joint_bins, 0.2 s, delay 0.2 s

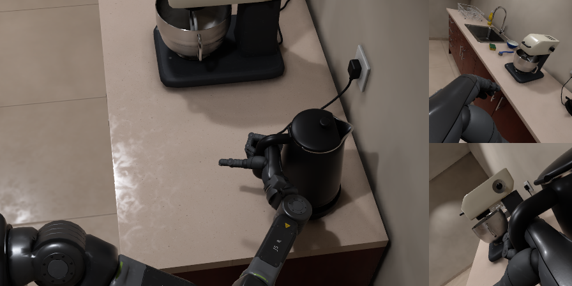R joints -37 56 41 75 -17 48 151, 359 -605 165, 65 74 -16, 75 -61 25, 34, tips 15 -12 123, 20 39 67, 5 35 71, -8 28 70, -15 27 75. L joints 65 34 -28 121 80 -81 78, 388 23 384, -21 -77 -60, -97 24 2, 96, tips 15 12 123, 21 -106 124, 4 -106 125, -13 -107 122, -28 -104 102. Torso joints 388. Camera -610 -364 1445, 60 -12 -79, -15 -99 3

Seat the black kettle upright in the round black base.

132 127 124 125 128 129 126 94 128 128 128 128 128 128 128 128 128 128 128 128 128 128 128 128 128 128 128 128 128 128 255 128 128 128 128 128 128 128 128 128 128 128 128 128 128 128 128
